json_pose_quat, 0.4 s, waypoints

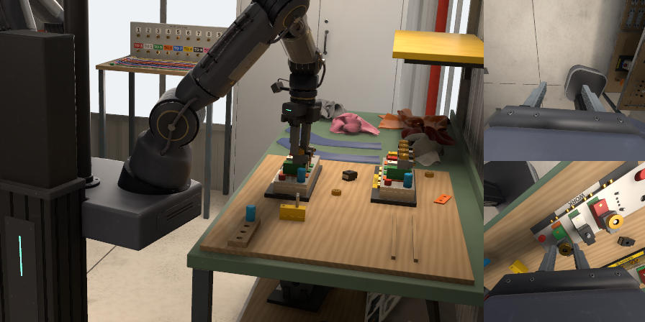R 376 -371 127, 0 0 -100, 97 -24 0, 32. L 336 359 168, 0 1 -100, 18 -98 -1, 70. Base. Camera -1213 -973 562, 87 42 -27, 44 -90 4
{"right": {"position": [0.376, -0.371, 0.127], "rotation": [0.000, 0.786, 0.618, 0.003], "gripper": 0.032}, "left": {"position": [0.336, 0.359, 0.168], "rotation": [0.004, -0.996, -0.090, 0.000], "gripper": 0.070}, "base": [0.000, 0.000, 0.000]}

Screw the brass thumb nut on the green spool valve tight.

{"right": {"position": [0.377, -0.372, 0.127], "rotation": [-0.002, 0.644, 0.765, 0.002], "gripper": 0.016}, "left": {"rotation": [0.005, -0.996, -0.090, 0.000]}}
